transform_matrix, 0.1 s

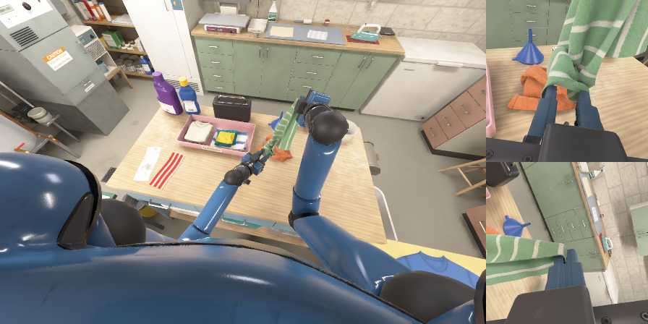R 594 -88 497, 92 13 -38, 40 -16 90, 2. L 552 5 210, 84 -47 -27, -49 -87 0, 26. Base. Camera 98 15 851, 52 11 -85, 21 -98 0
right matrix: -0.058 0.397 0.916 0.594 0.978 -0.162 0.132 -0.088 0.201 0.903 -0.379 0.497; gripper: 0.002
left matrix: 0.230 -0.491 0.840 0.552 -0.133 -0.871 -0.473 0.005 0.964 -0.003 -0.266 0.210; gripper: 0.026
base: 0.000 0.000 0.000

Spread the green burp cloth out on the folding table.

right matrix: -0.058 0.399 0.915 0.594 0.978 -0.161 0.132 -0.087 0.200 0.903 -0.381 0.496; gripper: 0.000
left matrix: 0.232 -0.491 0.840 0.553 -0.135 -0.871 -0.472 0.006 0.963 -0.004 -0.269 0.211; gripper: 0.040
